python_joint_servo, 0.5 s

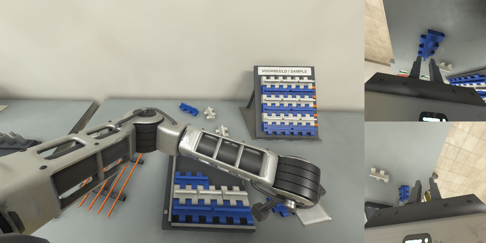R joints 113 112 -105 130 -92 100 -109, 240 -430 132, 0 0 -100, -79 -62 0, 21. L joints 67 -13 -93 94 -134 66 40, 279 -260 57, 18 -54 -82, 95 31 0, 21. Torso joints 437. Base. Head 10 45. Camera 120 14 453, 70 12 -71, 17 -99 0
right.servo_j([1.965, 1.952, -1.830, 2.277, -1.611, 1.749, -1.896])
right.gripper.move(0.021)
left.servo_j([1.168, -0.235, -1.631, 1.640, -2.332, 1.143, 0.696])
left.gripper.move(0.021)
torso.move(0.437)
base.move(0.000, 0.000, 0.000)
head.move(0.171, 0.784)

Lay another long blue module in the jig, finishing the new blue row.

right.servo_j([1.965, 1.952, -1.830, 2.278, -1.611, 1.749, -1.895])
left.servo_j([1.152, -0.230, -1.647, 1.629, -2.346, 1.125, 0.690])
